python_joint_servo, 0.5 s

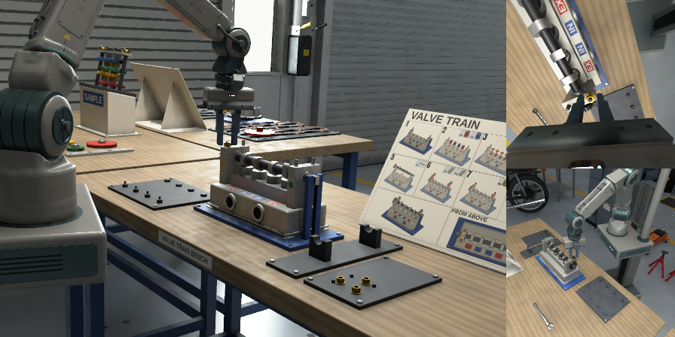R joints -57 31 -36 100 22 56 104, 493 261 997, -1 1 -100, -100 2 1, 23. Torso joints 528. Base. Camera 49 -1123 1244, 34 92 -21, 94 -34 4
arm.servo_j([-1.002, 0.537, -0.621, 1.753, 0.378, 0.973, 1.819])
arm.gripper.move(0.023)
torso.move(0.528)
base.move(0.000, 0.000, 0.000)

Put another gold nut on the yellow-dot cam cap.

arm.servo_j([-0.995, 0.474, -0.636, 1.731, 0.330, 1.045, 1.788])
base.move(0.000, 0.000, -0.001)
